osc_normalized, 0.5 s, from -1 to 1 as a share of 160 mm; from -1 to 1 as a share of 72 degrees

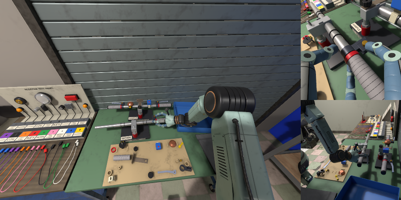R 548 145 121, 33 83 -45, 60 -55 -58, 54, tips 0 -37 147, 38 19 150, -22 12 150. Base. Camera 58 206 740, 77 -2 -64, -3 -100 0

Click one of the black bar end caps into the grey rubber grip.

[-0.027, 0.000, 0.001, 0.027, -0.159, -0.003, 0.38, 0.000, 0.046, -0.001, 0.004, 0.005, -0.007, -0.112, 0.062, 0.001, 0.000, 0.000, 0.000]
